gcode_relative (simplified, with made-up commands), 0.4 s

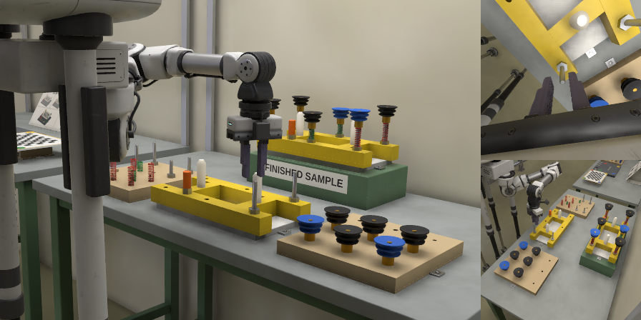R 547 -122 114, 0 0 -100, 92 -40 0, 25. Base. Camera -397 -976 407, 71 67 -21, 69 -72 2

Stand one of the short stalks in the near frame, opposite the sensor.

G91 G1 X26.8 Y84.2 Z3.9 A0.0 B0.0 C0.0 S26.1
